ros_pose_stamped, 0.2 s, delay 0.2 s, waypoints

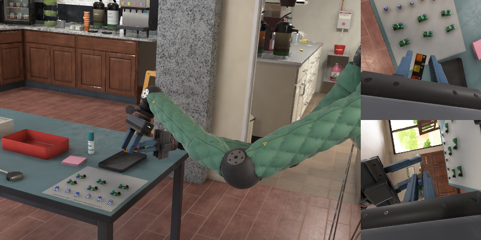R 919 53 123, 67 74 1, 4 -2 -100, 11. L 957 93 131, 34 34 -88, 75 -66 4, 36. Camera 514 1445 667, 18 -94 -28, -98 -20 6
right_pose: {position: {x: 0.9193, y: 0.0530, z: 0.1234}, orientation: {x: -0.663, y: 0.237, z: -0.269, w: 0.657}}
right_gripper: {position: 0.0111}
left_pose: {position: {x: 0.9566, y: 0.0933, z: 0.1313}, orientation: {x: -0.880, y: -0.406, z: -0.231, w: 0.085}}
left_gripper: {position: 0.0359}

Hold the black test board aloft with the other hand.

right_pose: {position: {x: 0.9187, y: 0.0534, z: 0.1229}, orientation: {x: -0.664, y: 0.235, z: -0.276, w: 0.655}}
right_gripper: {position: 0.0000}
left_pose: {position: {x: 0.9558, y: 0.1003, z: 0.1599}, orientation: {x: -0.880, y: -0.405, z: -0.232, w: 0.085}}
